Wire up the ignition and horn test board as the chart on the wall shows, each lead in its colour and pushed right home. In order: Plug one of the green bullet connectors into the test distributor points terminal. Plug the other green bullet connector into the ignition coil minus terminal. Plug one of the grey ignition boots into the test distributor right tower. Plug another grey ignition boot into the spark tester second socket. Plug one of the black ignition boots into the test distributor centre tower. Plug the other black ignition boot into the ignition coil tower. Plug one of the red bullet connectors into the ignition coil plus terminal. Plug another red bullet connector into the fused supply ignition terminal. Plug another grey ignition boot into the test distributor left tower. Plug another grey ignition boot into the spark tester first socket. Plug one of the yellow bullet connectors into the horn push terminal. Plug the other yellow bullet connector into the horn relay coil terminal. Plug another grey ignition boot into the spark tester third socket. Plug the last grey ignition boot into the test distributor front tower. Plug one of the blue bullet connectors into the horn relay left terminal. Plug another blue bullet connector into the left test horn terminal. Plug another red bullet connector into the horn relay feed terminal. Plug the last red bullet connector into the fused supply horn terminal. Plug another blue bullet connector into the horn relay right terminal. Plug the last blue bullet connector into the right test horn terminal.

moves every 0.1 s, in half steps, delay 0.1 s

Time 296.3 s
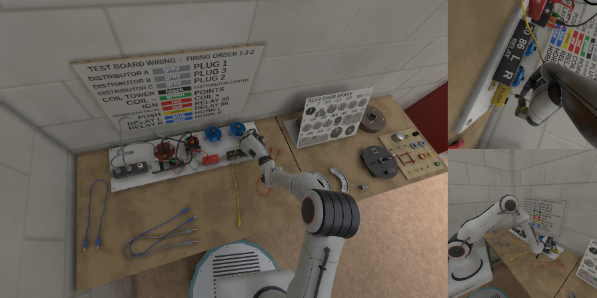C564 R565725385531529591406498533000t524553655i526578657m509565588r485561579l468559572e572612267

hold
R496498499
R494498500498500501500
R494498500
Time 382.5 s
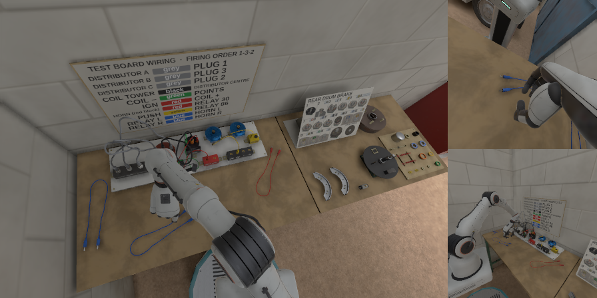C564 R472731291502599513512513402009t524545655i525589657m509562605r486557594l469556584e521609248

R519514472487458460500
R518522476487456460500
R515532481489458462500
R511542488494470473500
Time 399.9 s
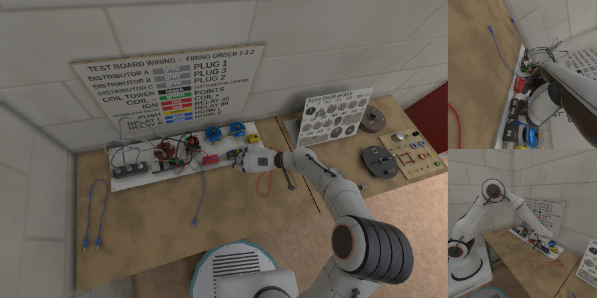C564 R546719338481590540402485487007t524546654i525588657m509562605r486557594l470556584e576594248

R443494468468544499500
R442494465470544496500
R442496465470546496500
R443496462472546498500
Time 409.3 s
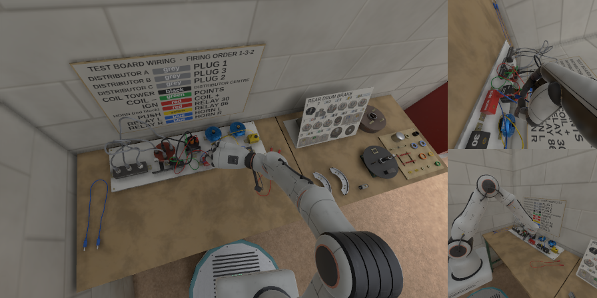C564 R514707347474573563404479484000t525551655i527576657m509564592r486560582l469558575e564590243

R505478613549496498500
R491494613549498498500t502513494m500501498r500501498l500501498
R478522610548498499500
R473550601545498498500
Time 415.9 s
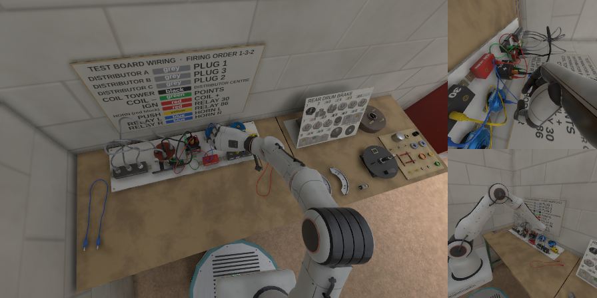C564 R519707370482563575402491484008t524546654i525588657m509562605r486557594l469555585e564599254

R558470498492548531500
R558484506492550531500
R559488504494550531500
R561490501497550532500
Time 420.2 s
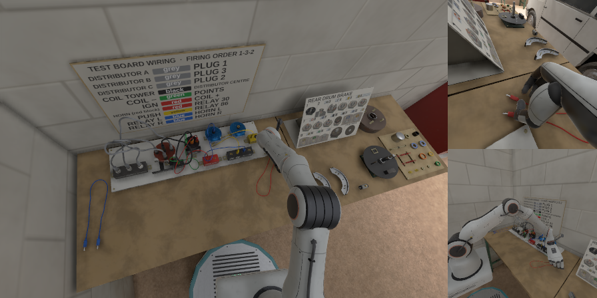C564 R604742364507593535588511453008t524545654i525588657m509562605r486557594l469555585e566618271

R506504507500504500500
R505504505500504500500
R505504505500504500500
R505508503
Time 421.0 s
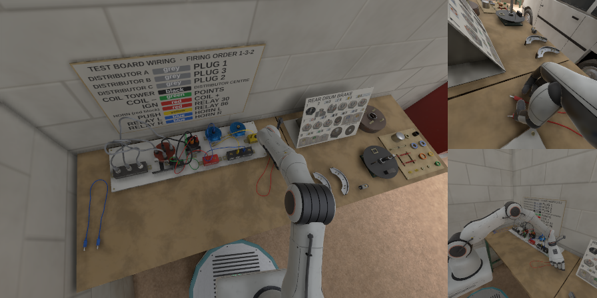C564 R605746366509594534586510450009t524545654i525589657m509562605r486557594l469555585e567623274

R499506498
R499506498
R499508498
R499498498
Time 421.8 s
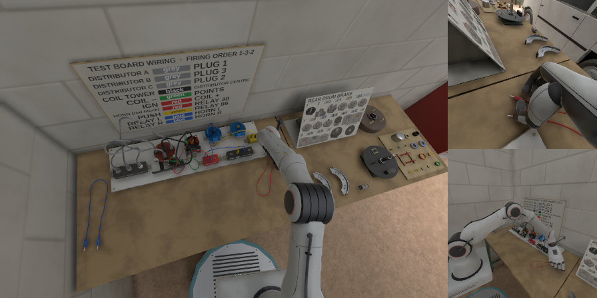C564 R605747366509594534586510450009t524545654i525588656m509562605r486557594l469555585e567623274

hold
R499500498
R500502500
hold
Ri499500501
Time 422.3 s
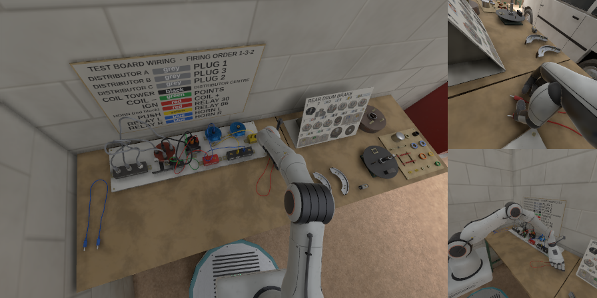C564 R606747366509594534586510450009t524545654i525588656m509562605r486557594l469555585e567623274

hold
Ri499501501
R499502498t500503500i500498500
Rt500505500i500495500
R499504498
Rt500498500i500496500
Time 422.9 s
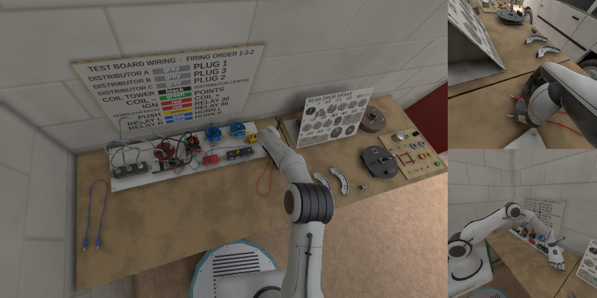C564 R606747366509594534586510450006t524547654i525586656m509562605r486557594l469555585e567624274

R499504498i500496500
Ri500496501
Ri500496501
Ri500497501
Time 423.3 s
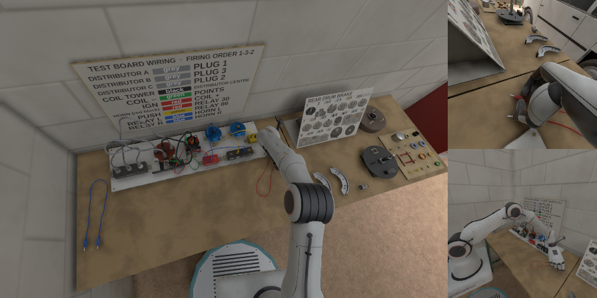C564 R606747366509594534586510450004t524546654i526581656m509562605r486557594l469555585e567624274

R498504501i500496501
Ri500496501
Ri500496501
Rt500505499i500499499
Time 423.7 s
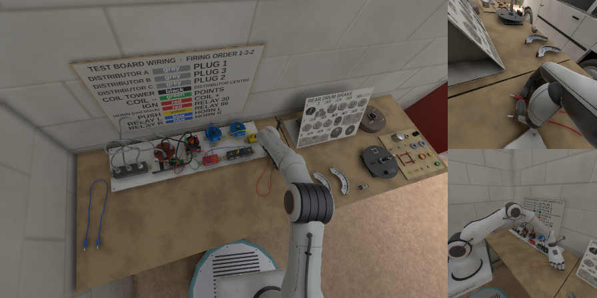C564 R606747366509594534586510450002t524545654i526576656m509562605r486557594l469555585e567624274

Rt501510497i501495497m500500496r500500496l501501497
Rt501508498i501497498l501501496
Rt500504500i500498500m500500495r500500496
Rr500501497l500501497
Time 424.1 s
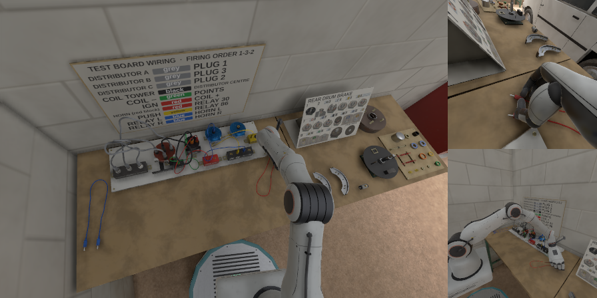C564 R605747366509594534586510450000t525549654i527575655m509562602r486557591l470556582e567624274

hold
R499488496t500504499l500500499
R498462494499498498500
R490442486494488487500t500505498i501496498
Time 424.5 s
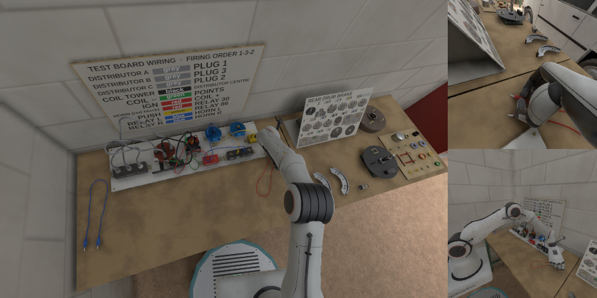C564 R605747366509594534586510450000t524549655i526575656m509562599r486558588l469557579e567623274

R477438469488472474500t500505498i501495497m500500498r500501498l501500499
R464450460484462465500t500506498i501494497m500500496r500501496l501501497
R461462459485458461500i501493497m500500496l501501497
R458470462485456461500t500507497i501493496m500500496r499501497l500501497
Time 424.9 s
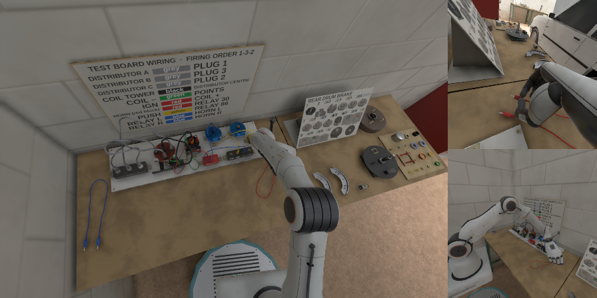C564 R602735360518594530594493466000t524550655i526575657m509562597r486559586l470557578e562614268

R457474465487456462500t501508497i502492496m500501497r499501498
R456478463487454462500i502492495
R460480462488454464500t501509496
R460480462490454463500i501491495
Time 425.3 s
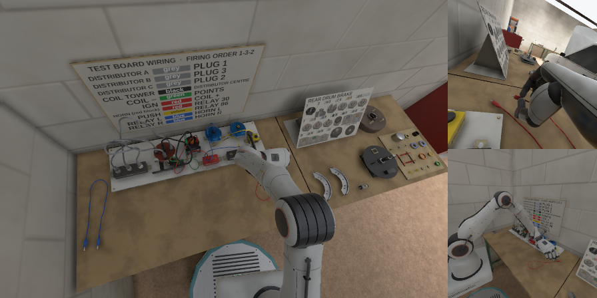C564 R593729352534589529593464501000t525550655i527575657m510563593r486560583l469558575e553607262

R460482462490454463500t501510495i502490494
R460486463490454463500t501511495m500500499r500501499
R460488468488454464500
R455490475488454466500t501512495i501489493m500500498r500501498l500501499
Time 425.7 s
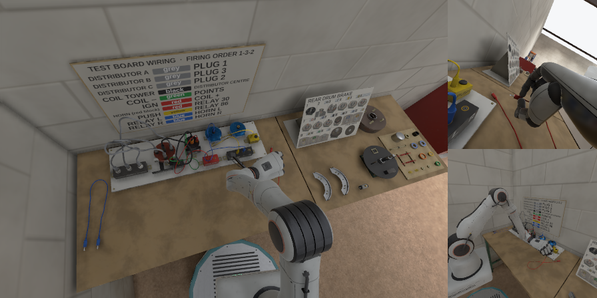C564 R585724345546581537574442535000t525550655i528575657m510563593r486560583l469558575e548603257

R453492482488454466500
R452494487490454465500t501513494i500488492m500501498r500501498l500501498
R452494493490452465500
R452496501490452465500
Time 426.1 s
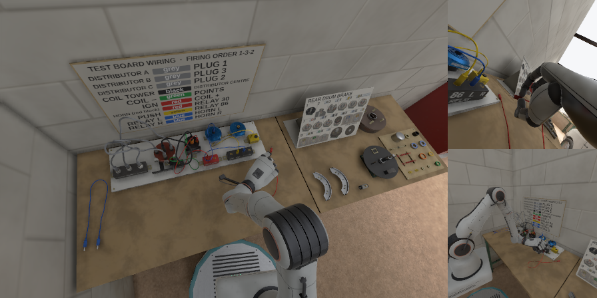C564 R575722341553571547540431560000t525550655i528575657m510564590r486561581l469559574e545602255

R452498506490452465500
R454500507493452467500
R457500508494452464500
R458500506494454464500
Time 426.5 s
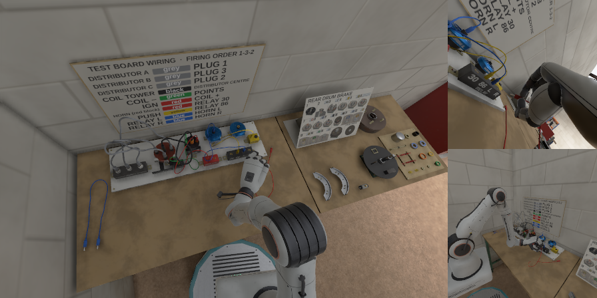C564 R564721343551561561497431572000t524550655i526575657m510564590r486561580l469559573e545603256

R457500502496454464500
R454500501498454463500
R452500501498454463500
R452498507497452461500
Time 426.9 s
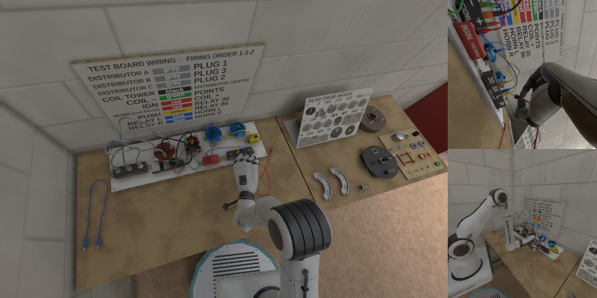C564 R554721345545549575454440566000t524550655i526575657m510564590r486561580l469559573e549604258

R451496516497452461500
R451492524497454461500
R455490532497456461500
R462492536499458459500
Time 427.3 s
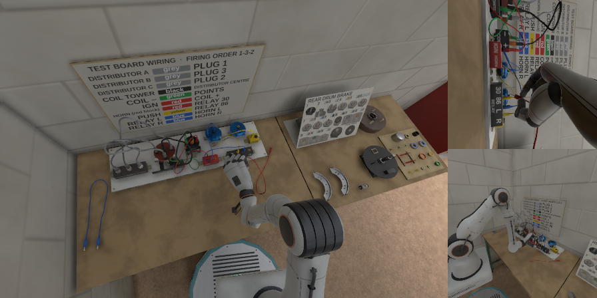C564 R542720349531538587420461545000t524550655i526575657m510564590r486561580l469559573e555603258

R471496535500460456500
R482506532500466465500
R495522526500478477500
R501524518499490490500
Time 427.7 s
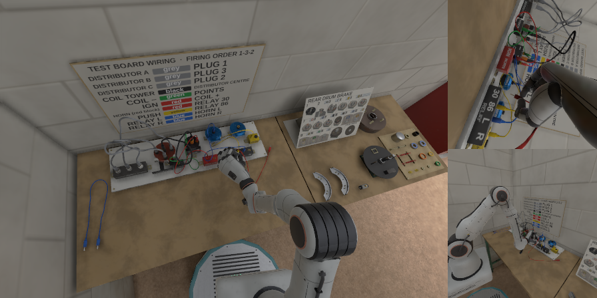C564 R534719356517530594403489521000t524550655i526575657m510564590r486561580l469559573e560602257

R502512508499496496500
hold
Rt501512495i502489494m500500499r500500499
Rt501508497i502493497l501500499
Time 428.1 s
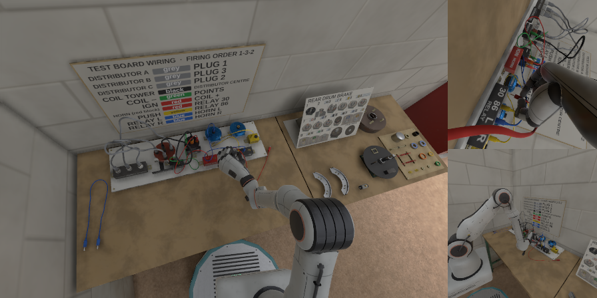C564 R533723359514529595401494516000t524550655i526575657m510564590r486561580l469559573e561604260

Rt500507497i501494497
hold
hold
Rt501507497
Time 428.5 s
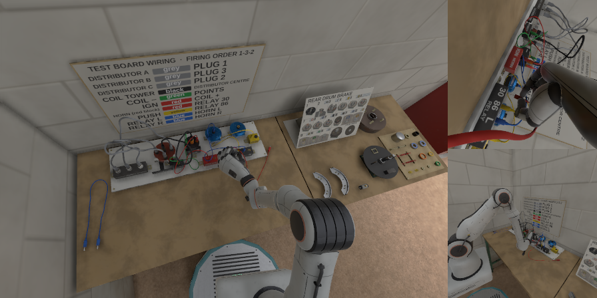C564 R534723359514529595401494516000t524550655i526575657m510564589r486561579l469559572e561604260

R504502499499500498500
R504504499
R504504499499500498500
R503504497
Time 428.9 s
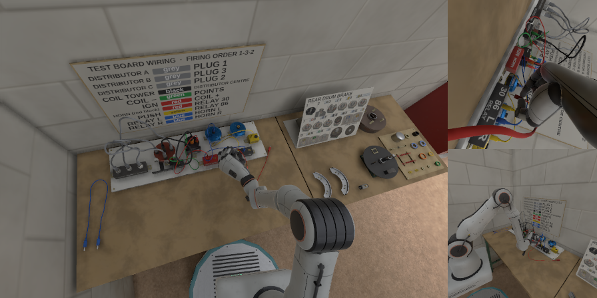C564 R534723359514529595401495516000t524550655i526575657m510564589r486561579l469559572e561604260

R501506498499500498500
R501506498
R502504499
R501504498
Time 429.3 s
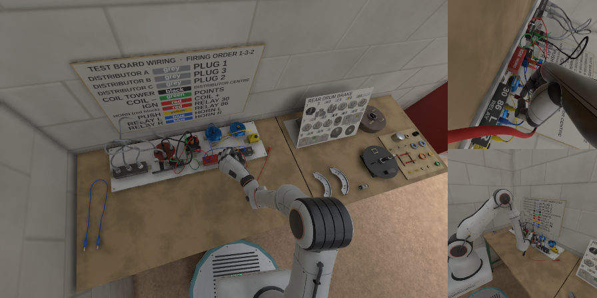C564 R534725359514530594401497516000t524550655i526575657m510564589r486561579l469559572e561605261

R499504498
R499504498
R502504499
R501504498t501508497i501493496
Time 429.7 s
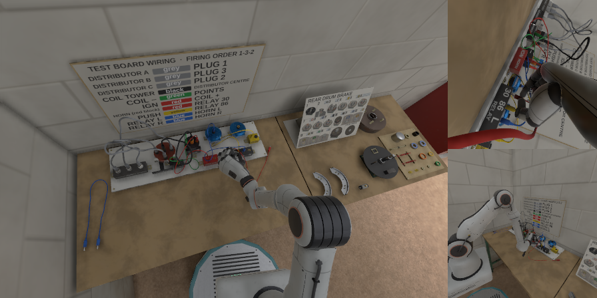C564 R534726359514529594401497516000t524550655i526575658m510564589r486561579l469559572e561606262

R501498498t501509496i502491495
Rt501510496i502490495
hold
hold
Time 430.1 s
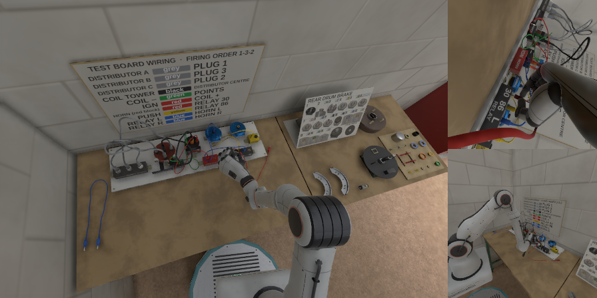C564 R534726359514530594401497516000t524550655i526575658m510564589r486561579l469559572e561606262

Rt501511495i502490494
hold
Rt501510496
R499502498t501511495
R499506498t501512495i502489494
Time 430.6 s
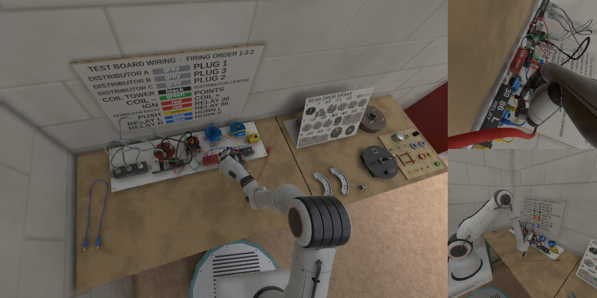C564 R534726359514530594401497516000t524551655i527575658m510564589r486561579l469559572e561606262

R501508498t502513494i503488493
R503510497t503515493i503486491
R503514497t503517492i502483490
R505514496t503519490i500481487
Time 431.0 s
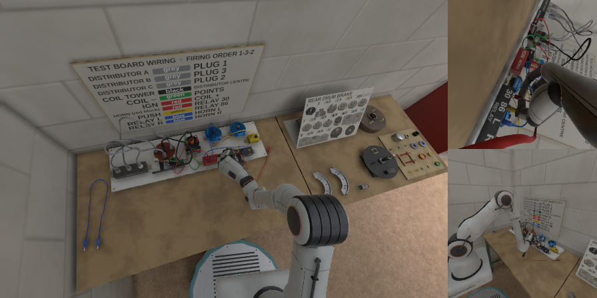C564 R534727359514529595401496516000t523551655i531576658m510564589r486561579l469559572e561607263

R505516496t504521489i500479486
R503514497t505523488i504478485
R503514497t506523488
R503518497
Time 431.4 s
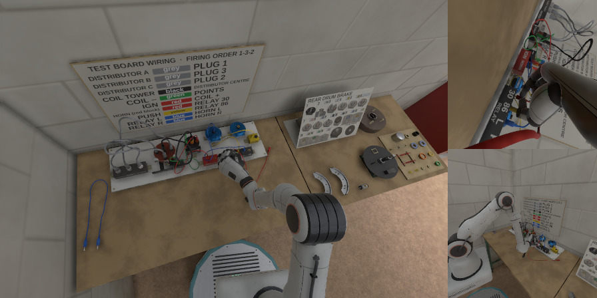C564 R534729359514529595401496516000t521552655i526576658m510564589r486561579l469559572e561608264

R503520497
R503522497
R501518498
hold
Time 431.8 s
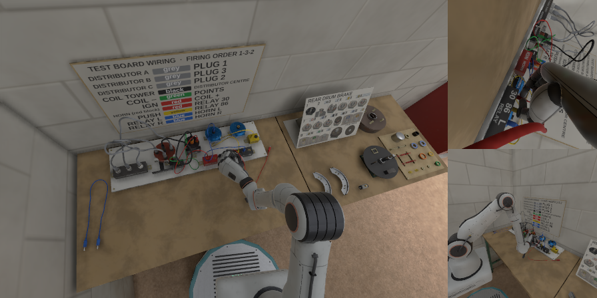C564 R534730359514529595401496516000t520552655i526576658m510564589r486561579l469559572e561610265

hold
R502514499
R501506498500500500500t507519490i504481487m500499502r499500501l500500502
R501498498t506509495i502494493m499501505r499500505l501498505
R499496498t504498499i499507497m499498512r500497511l501497510
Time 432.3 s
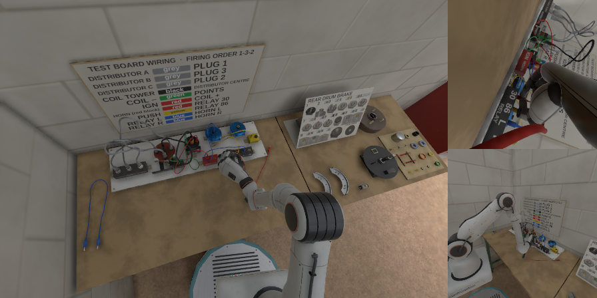C564 R534730359514529595401496516000t520552655i527576658m510564590r486561580l469559573e561610265

Rt503494500i498511498m499500511r500498507l501498506
R499498498t503493501i498511500m500498510r500499504
R501498498502500501500i499506501r500500503l500500502
Rt501499500i500501501m500500502
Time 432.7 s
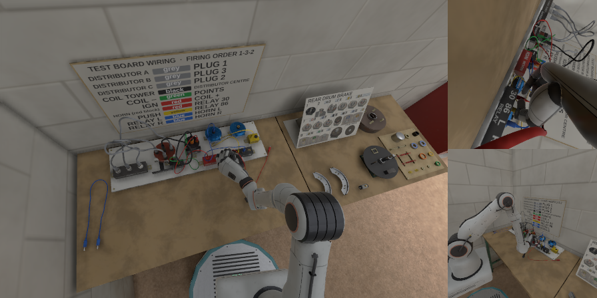C564 R534730359514529595401496516007t525546655i525587656m509562604r486558589l469556580e561609264

Rt500501500m500500501r500500503l500500502
Rr500499502l501500502
Rr500499502
Rl501499501
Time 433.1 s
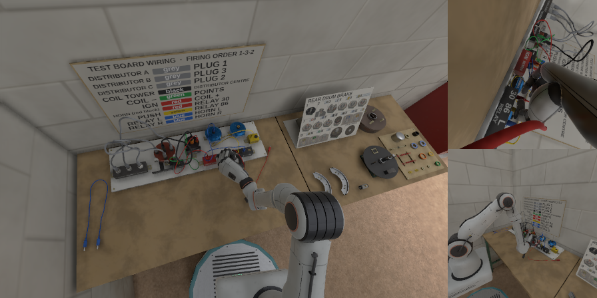C564 R534730359514528595401496516007t525546655i525588657m509562605r486558593l469556583e561610265

Rl500499501
R499498498498500501500
R498496494492500500500
R498490486484500502500
R497484476474500505500l501500500
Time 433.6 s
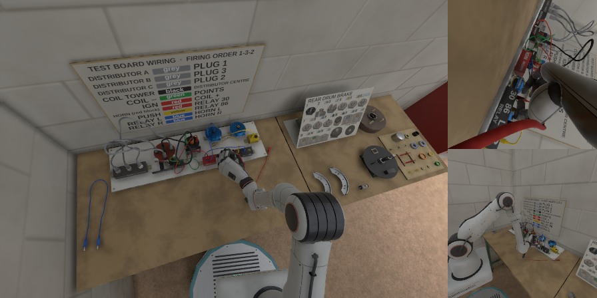C564 R534730358514531594401496516007t525546655i525588657m509562605r486557594l469555585e561608264

R496478470466500506500
R492464457458500506500
R490446445455500509500
R490430445469502507500
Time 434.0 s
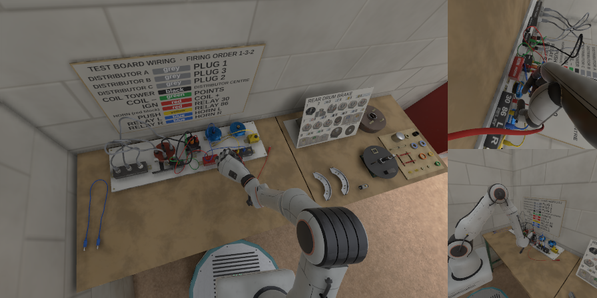C564 R533727351513552584401497517007t525546655i525588657m509562605r486557594l470555585e561596252

R494422456487506504500
R503418466495520512500
R516416477496536524500
R531434493496546528500
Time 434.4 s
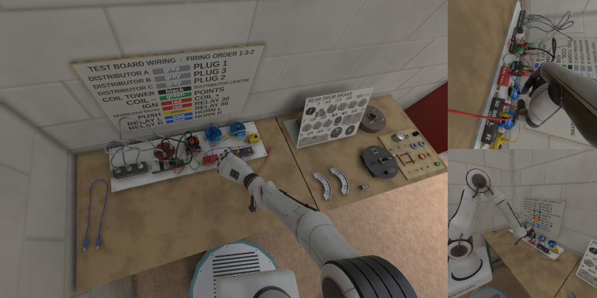C564 R532712341514564575403493524007t525546655i525588657m509562605r486557594l470555585e562584230

R542458509498548530500
R547480518500550529500
R549490517499550527500
R548496515501550527500
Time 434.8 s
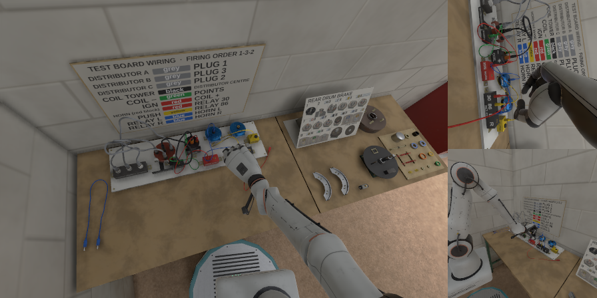C564 R540702341524571566421474556007t525546655i525588657m509562605r486557594l470555585e562580220

R548500515506550527500
R548504515506552527500
R546504516506552527500
R544508516505550526500
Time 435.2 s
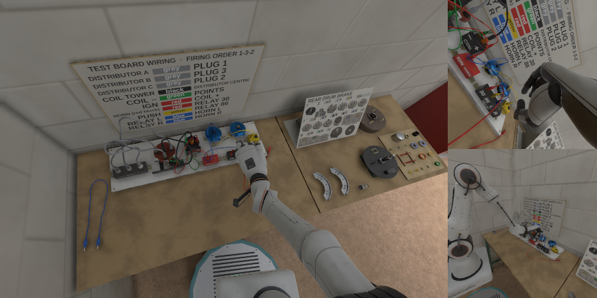C564 R551702344530577557454459579007t525546655i525588657m509562605r486557594l470555585e561581223

R543514519505550526500
R541520521505552526500
R541524521505552526500
R541526519505552526500
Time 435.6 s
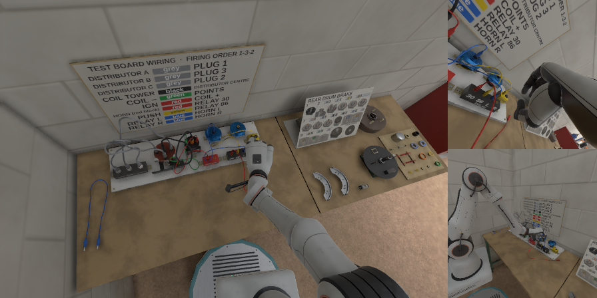C564 R560705348532582547495452587007t525546655i525588657m509562605r486557594l470555585e558584230

R541528519505550526500
R539532520507550525500
R541532519507550525500
R541534519505552526500
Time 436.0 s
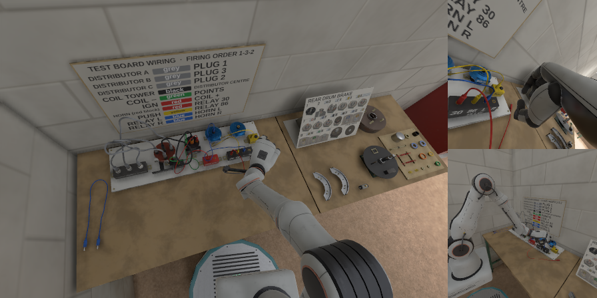C564 R568712353529588539537452580007t525546655i525588657m509562605r486557594l470555585e555588239

R541532519506552527500
R537534519506550527500
R536532517505550526500
R537532514505550526500
